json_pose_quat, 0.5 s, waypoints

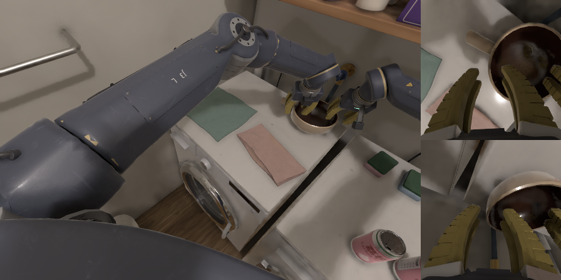R 786 -251 78, 36 5 -93, -1 100 6, 45. L 768 -91 79, 31 1 -95, 22 -97 6, 45. Head 21 52. Camera 90 27 628, 57 22 -79, 36 -93 0
{"right": {"position": [0.786, -0.251, 0.078], "rotation": [0.182, 0.001, 0.983, 0.028], "gripper": 0.045}, "left": {"position": [0.768, -0.091, 0.079], "rotation": [0.010, 0.981, 0.112, 0.156], "gripper": 0.045}, "head": [0.368, 0.907]}

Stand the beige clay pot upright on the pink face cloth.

{"right": {"position": [0.797, -0.251, 0.047], "gripper": 0.044}, "left": {"position": [0.777, -0.088, 0.047], "rotation": [0.009, 0.981, 0.111, 0.160], "gripper": 0.044}}
